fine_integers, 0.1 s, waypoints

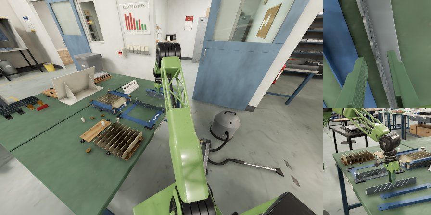R 964 -272 36, 0 0 -100, -59 80 0, 30. Base. Camera 18 156 628, 72 -35 -60, -44 -90 0
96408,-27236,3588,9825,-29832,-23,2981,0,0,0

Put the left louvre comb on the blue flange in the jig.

96437,-27192,2283,9941,-29803,-6,1389,23,-42,2
